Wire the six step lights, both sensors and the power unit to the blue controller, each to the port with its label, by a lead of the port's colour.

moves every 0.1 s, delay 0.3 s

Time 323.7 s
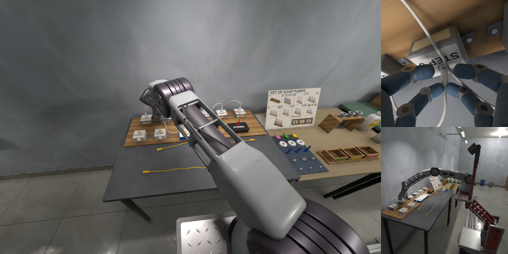C545 R450652437515585550404499529023t518481631i518519630m482509645r482491644e489556337 E494545

R501518498
hold
R501513499
R501505499
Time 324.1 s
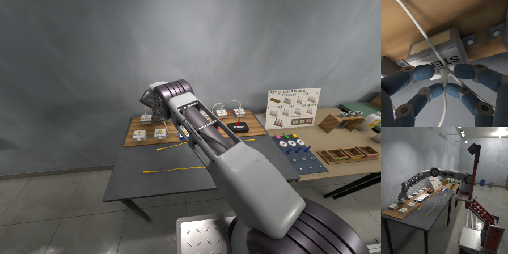C545 R450654437515585551404499529023t518481631i518519630m482508644r482491644e489557337 E494545

R501498499
R501497499
R500497500
R500498500m500485493
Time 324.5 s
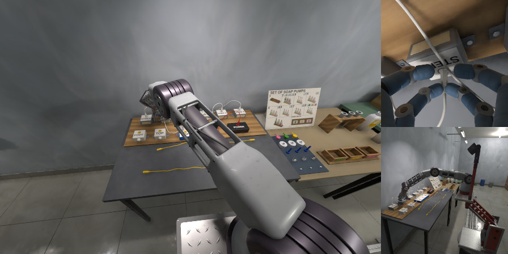C545 R450653436515585550404500529023t518481631i518519630m482508644r482491644e489556337 E494545

hold
Rm500506500r500495500
Rm500510499r500489499
Rm500510498
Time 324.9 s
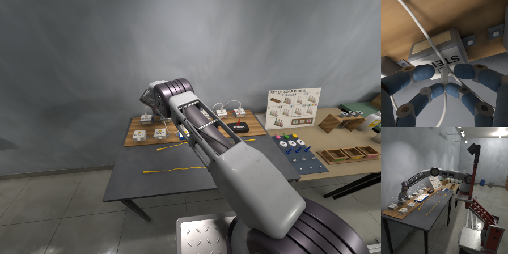C545 R450653436515586549404500529022t518481631i518519630m482509645r482492644e490556337 E494545

Rm500507500r500492500
Rm500500502r500501502
Rm500496503r500504503
Rr500505502
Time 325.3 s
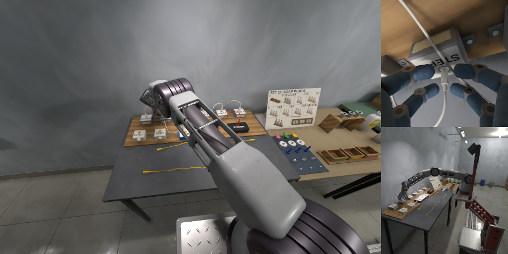C545 R450653436515586549404500529023t518481631i518519630m482517643r482482644e490556337 E494545

hold
hold
Rm500499500
hold
